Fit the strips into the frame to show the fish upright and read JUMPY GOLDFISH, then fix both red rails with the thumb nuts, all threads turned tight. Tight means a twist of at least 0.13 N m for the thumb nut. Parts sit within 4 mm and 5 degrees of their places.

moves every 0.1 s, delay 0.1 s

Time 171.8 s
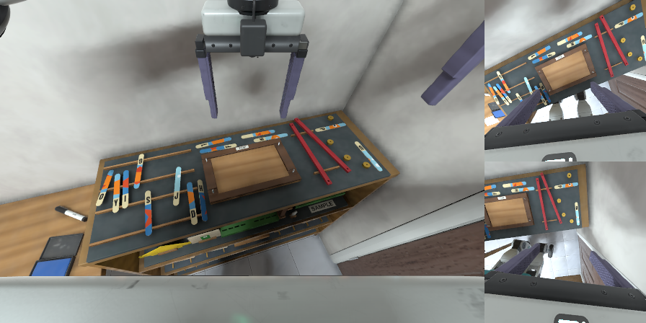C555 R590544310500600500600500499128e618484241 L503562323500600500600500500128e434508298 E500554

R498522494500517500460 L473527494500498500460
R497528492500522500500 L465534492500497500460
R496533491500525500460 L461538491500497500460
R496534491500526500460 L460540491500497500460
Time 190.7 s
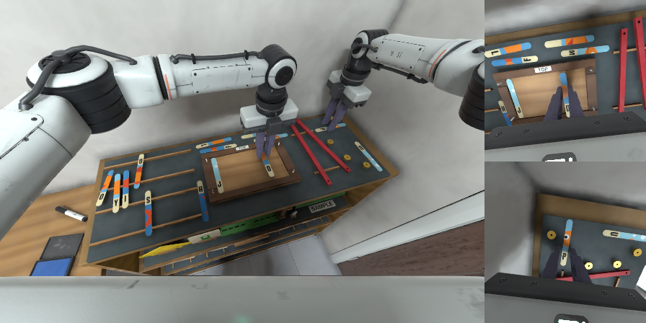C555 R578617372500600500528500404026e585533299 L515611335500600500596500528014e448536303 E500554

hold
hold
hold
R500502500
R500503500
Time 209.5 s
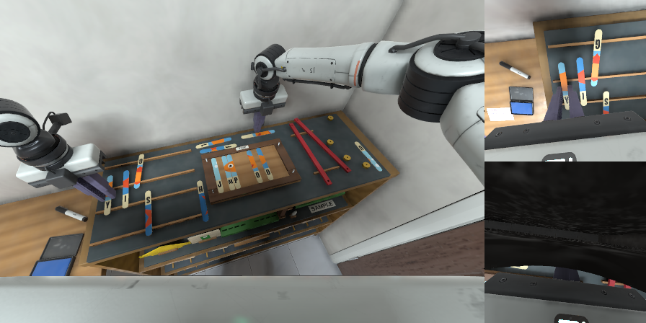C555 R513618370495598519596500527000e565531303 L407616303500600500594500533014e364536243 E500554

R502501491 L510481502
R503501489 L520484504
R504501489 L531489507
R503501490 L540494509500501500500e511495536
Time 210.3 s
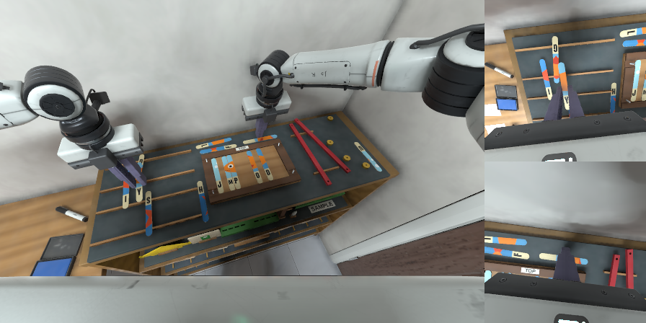C555 R515617363495598519596500527000e571527302 L436607309500600500595500532014e375532267 E500554

R500477500498509502500 L548498510500501499500
R500478498497518502500 L548499511
R500487496495528504500 L548500512500501500500
R502495495494537505500 L548501511
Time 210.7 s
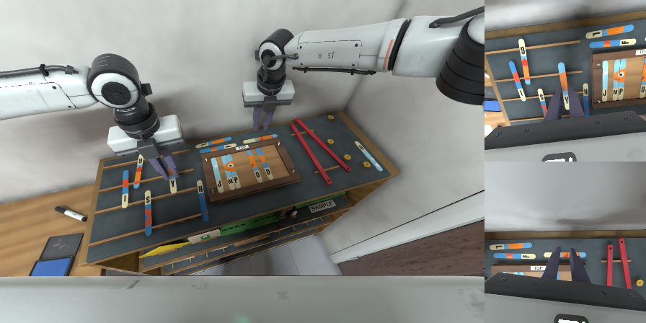C555 R515608362496599516600505500023e572523302 L458606314500600499595501530014e390532285 E500554

R503499493493542504500e493495500 L548501511501501499500e539499529
R502499492493544503500 L548501511501502499500e540499525
R502499492493545503500 L548502511e542502522
R502501493494544502500 L547504511e544503519
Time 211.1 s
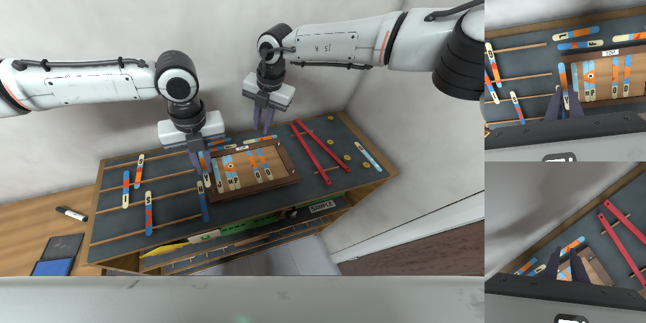C555 R516608359498600509583507445023e569522302 L476607319499600499596501529014e403533294 E500554

R502502495495540501500 L543504510e539502514
R500502498496536501500 L537504508501501499500
R499508501496528500500 L529507506
R498514504497519499500 L521509505
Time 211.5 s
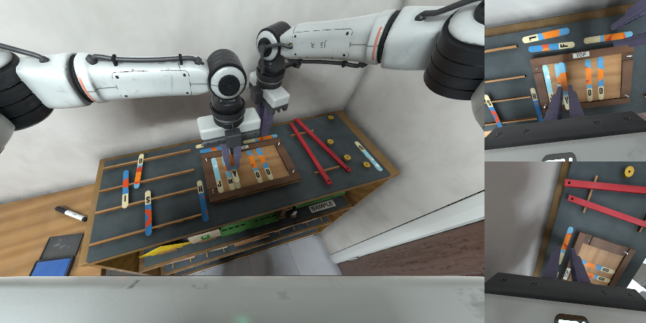C555 R516610358499600501535501406023e565523303 L495609323500600500596500528014e424535302 E500554

R499510503499510500500 L510507503
R500503501500503500500 L503502501
hold
hold
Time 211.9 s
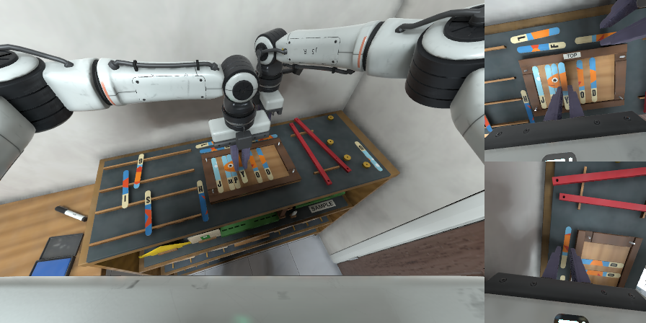C555 R516612359500600500526500403023e562525303 L498611324500600500596500528014e427536302 E500554

hold
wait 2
R500505500 L498504500
R500510500 L496507499
R499513500 L497509499
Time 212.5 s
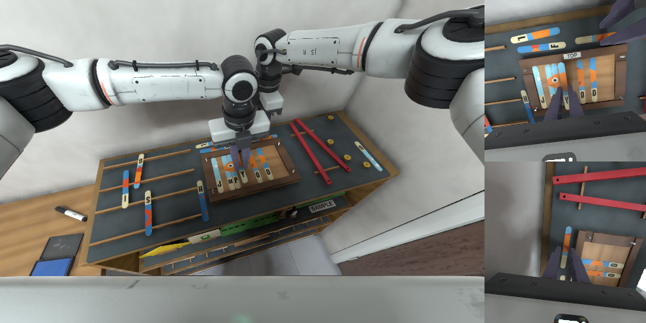C555 R516614359500600500526500404023e562527303 L498612324500600500596500528014e426536302 E500554

R499512500 L499508500
R500509500 L500506500
R501506500 L500504500500501500500
R500503500
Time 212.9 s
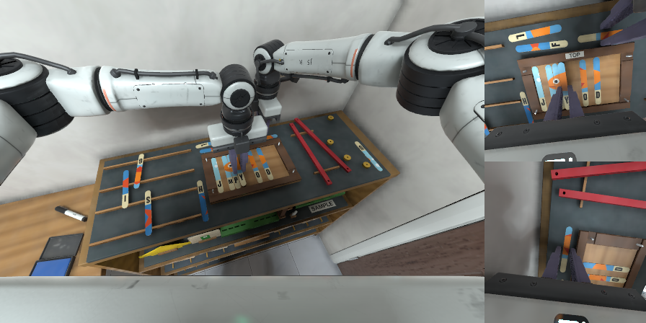C555 R516618359500600500526500404023e562529303 L497615323500600500596500528014e426538302 E500554

R500502500500500500477 L500501500500500500510
L500500500500500500505
hold
hold
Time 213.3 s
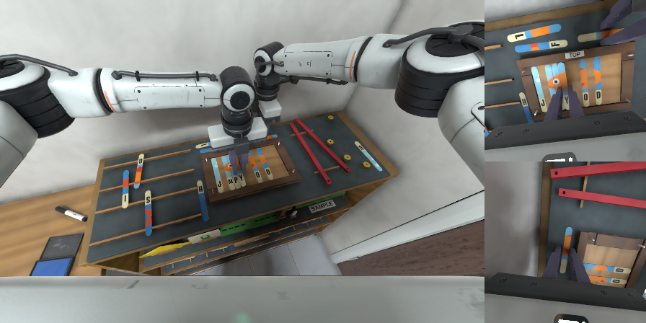C555 R516619359500600500526500404014e562529303 L497615323500600500596500527024e426538302 E500554

hold
hold
R500500500 L500499501
R500492500 L500491500
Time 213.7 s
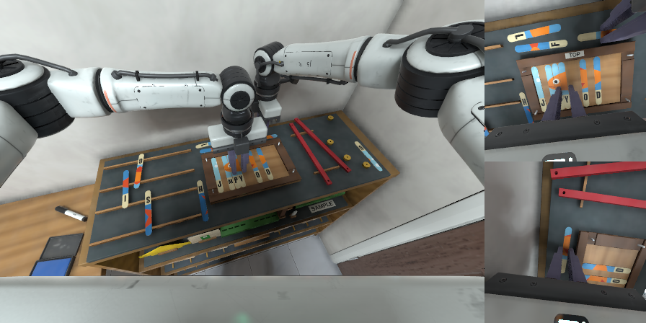C555 R516619359500600500526500404014e562529303 L497615323500600500596500527019e426538302 E500554

R500482499500498500500 L498483500500500500506
R499474496500493500500 L487483498
R497474493500485500500 L473487495e473489495
R494483486500476500500 L457491496500501500500
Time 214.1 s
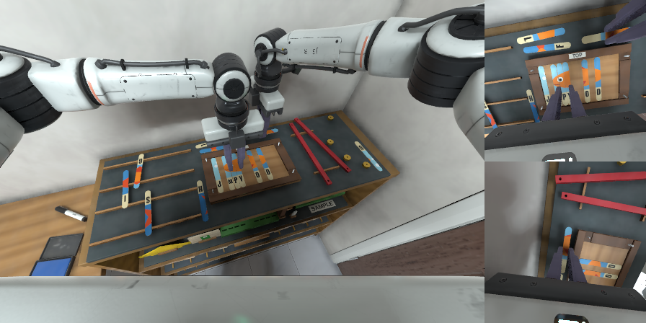C555 R515609357500600500538500407014e564523303 L491608322500600500596500527019e419534300 E500554

R491492480500469500500 L446494499500502500500
R489496475499466500500 L441496501499502500500
R488497472499464500500 L440497503499502501500
R487499471499463500500e505492498 L440499504499502501500e459496471
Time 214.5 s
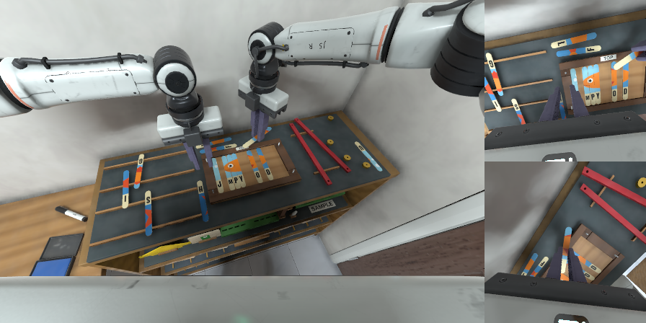C555 R511607347500600500578500438014e569520302 L466606323500600500597500524025e398533291 E500554

R486500471500463500500 L440500504500502501500
R486501471500463500500 L440501504500502501500
R487502472499464500500 L441503503
R489504475499467500500 L445504502500501500500
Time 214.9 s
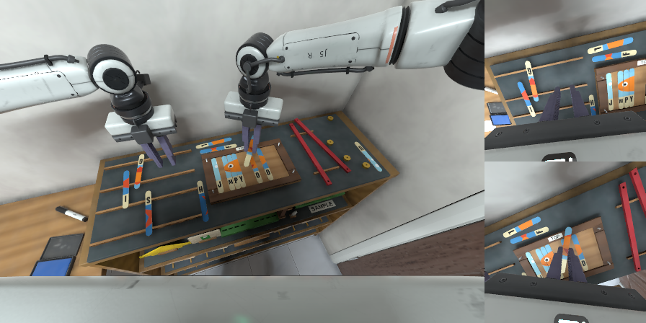C555 R505607334500600500599500490014e570518301 L440607324500600500598500521025e381533277 E500554

R490505478500471500500 L451505501500502500500
R493508484500478500500 L462510501
R495510489499485500500 L474513501
R497508494499492500500 L487509500500500501500
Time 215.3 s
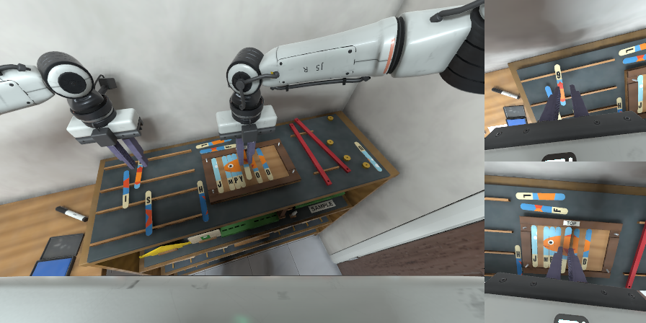C555 R502610326500600500597500525014e569520302 L422611324501600500598499520025e374535267 E500554

R499503498500497500500 L496503500
Le500496501
hold
L501500500
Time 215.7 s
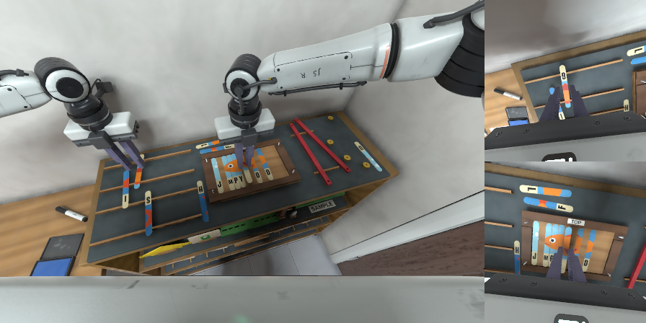C555 R501611326500600500596500528014e569521302 L421612324500600500598500520025e374534267 E500554

hold
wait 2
R499503500 L500504499
R499506500 L501508498500501500500
R499508500 L500510499
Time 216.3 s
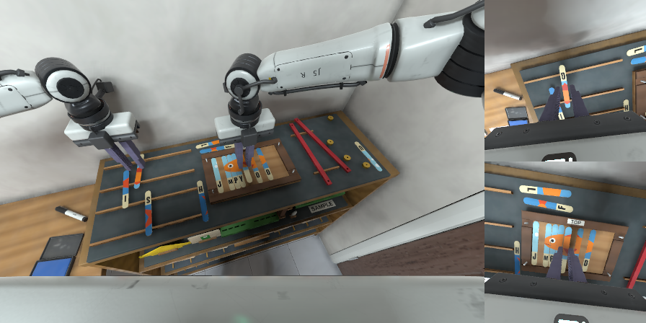C555 R501611326500600500596500528014e569521302 L421612324500600500598500520025e374535267 E500554

R499508501 L500509500
R500506501 L500507500
R500504500 L500505500
L500503500
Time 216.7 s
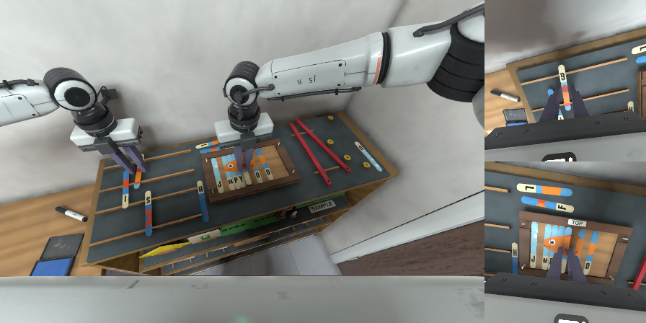C555 R501615326500600500596500528014e568523302 L421616324500600500598500519025e374536267 E500554

R500501500500500500510 L500501500500500500475
R500501500500500500505
hold
hold
